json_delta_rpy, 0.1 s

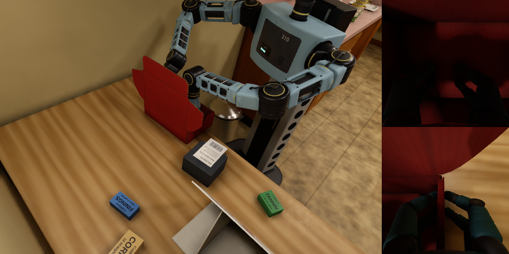R 580 -173 820, 63 21 -75, 33 -94 1, 3, tips 18 -16 128, 19 4 127, -19 3 128, -19 -16 128. L 467 -33 799, 3 1 -100, 33 -94 0, 37, tips 19 26 131, 19 -27 131, -19 -27 132, -19 27 132. Base. Camera 912 633 1541, -41 -58 -70, -87 48 11

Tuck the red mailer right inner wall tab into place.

{"right": {"position": {"x": 7.7, "y": -1.6, "z": 0.0}, "rotation": {"roll": -0.4, "pitch": 0.0, "yaw": -3.1}, "grip": 0.00}, "left": {"position": {"x": 15.3, "y": 3.9, "z": 0.5}, "rotation": {"roll": 0.1, "pitch": -0.1, "yaw": -2.7}}}
